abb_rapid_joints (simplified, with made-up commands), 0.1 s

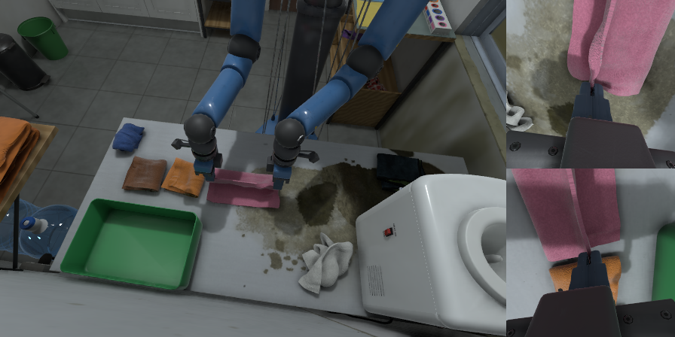R joints 11 9 86 2 -88 -102, 516 -295 837, 13 0 -99, 99 2 13, 3. L joints -37 20 71 -8 -80 -51, 511 -69 837, 22 0 -98, -97 -2 -22, 3. Torso joints 753. Base. Camera 824 -121 1540, -45 -5 -89, -15 99 2
T_ROB_R: MoveAbsJ [11.1,9.3,86.2,1.7,-88.5,-102.2], v10, fine, tool0;
T_ROB_R: g_MoveTo 3.1;
T_ROB_L: MoveAbsJ [-36.9,19.9,70.7,-7.9,-80.5,-51.3], v10, fine, tool0;
T_ROB_L: g_MoveTo 3.0;
Set_torso [752.9];
Set_base [0.0,0.0,0.0];

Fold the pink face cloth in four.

T_ROB_R: MoveAbsJ [10.7,11.9,79.2,1.6,-83.7,-101.7], v300, fine, tool0;
T_ROB_R: g_MoveTo 4.5;
T_ROB_L: MoveAbsJ [-35.8,22.3,63.3,-8.4,-74.4,-51.6], v300, fine, tool0;
T_ROB_L: g_MoveTo 0.1;
Set_base [0.0,0.1,0.0];
